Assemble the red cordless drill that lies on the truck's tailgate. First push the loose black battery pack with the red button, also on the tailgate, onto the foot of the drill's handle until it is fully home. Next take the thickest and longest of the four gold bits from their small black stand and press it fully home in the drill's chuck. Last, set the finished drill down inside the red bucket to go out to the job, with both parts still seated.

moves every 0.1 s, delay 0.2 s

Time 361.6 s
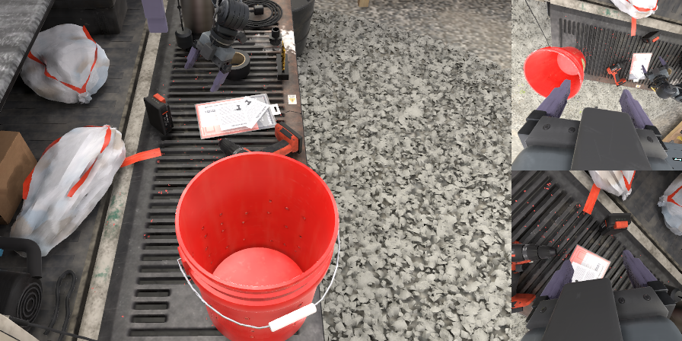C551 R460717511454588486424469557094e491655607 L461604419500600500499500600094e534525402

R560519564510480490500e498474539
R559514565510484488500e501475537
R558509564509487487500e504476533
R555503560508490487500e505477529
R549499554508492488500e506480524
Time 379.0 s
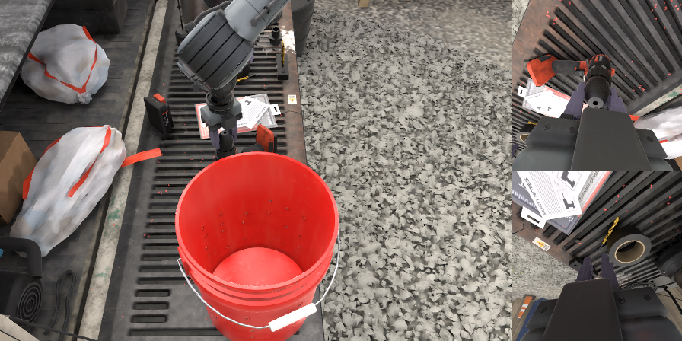C551 R489737559512597521413501548019e468633607 L476727458500600500416500446042e483609400

R481515499506516496500
R481515500506516495500
R483515499505516494500 L500497500
R482514499505516494500
R483514499504515495500
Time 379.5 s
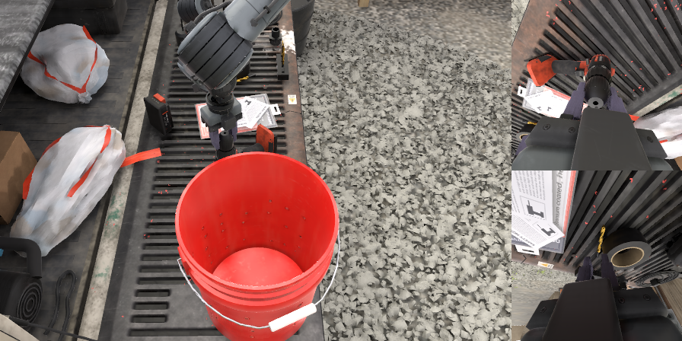C551 R479746559529592526432500573019e467635597 L476727458500600500416500446042e483609400

R485512498503513495500
R489509499503510496500
R492506499502507498500
R496504500
R498501500500501500500
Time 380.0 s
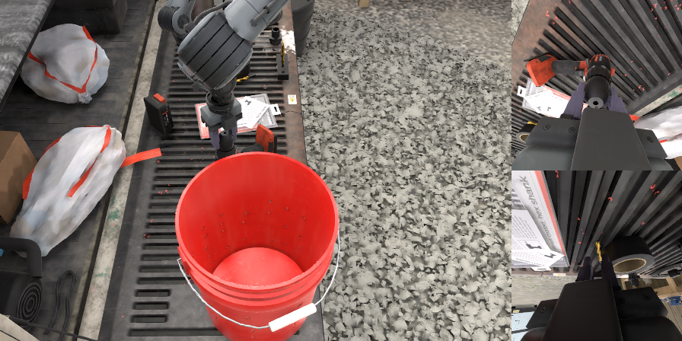C551 R471752558544587524452500588019e469639584 L476727458500600500416500446042e483609400

hold
hold
hold
R502507501
R506513503
R509516503
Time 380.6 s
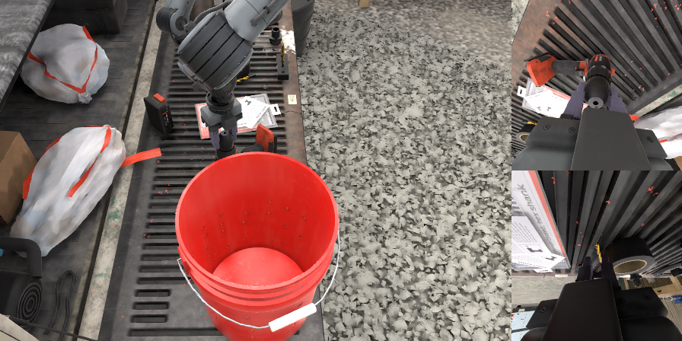C551 R471753558544587523454500589019e469640582 L476727458500600500416500446042e483609400

R508516504
R507514503
R506512502
R504509501
R503507502
